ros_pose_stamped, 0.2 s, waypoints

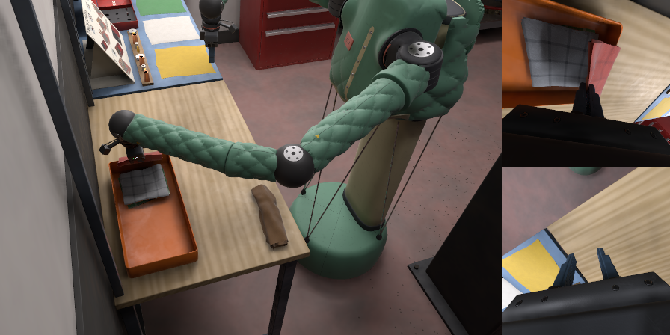R 599 -307 1062, 0 0 -100, 26 96 0, 40. L 948 94 972, -13 -30 -94, 0 -95 30, 4. Base. Camera 967 1176 2011, -25 -65 -72, -95 31 5
right_pose: {position: {x: 0.5991, y: -0.3068, z: 1.0619}, orientation: {x: -0.133, y: -0.991, z: 0.001, w: 0.001}}
right_gripper: {position: 0.0402}
left_pose: {position: {x: 0.9475, y: 0.0944, z: 0.9717}, orientation: {x: 0.986, y: -0.011, z: -0.066, w: 0.152}}
left_gripper: {position: 0.0037}
base: {forward: 0.0000, left: 0.0000, turn_left: 0.000}

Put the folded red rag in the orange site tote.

right_pose: {position: {x: 0.5990, y: -0.3065, z: 1.0621}, orientation: {x: -0.133, y: -0.991, z: 0.001, w: 0.001}}
left_pose: {position: {x: 0.9479, y: 0.1057, z: 0.9670}, orientation: {x: 0.983, y: -0.011, z: -0.069, w: 0.167}}
left_gripper: {position: 0.0002}
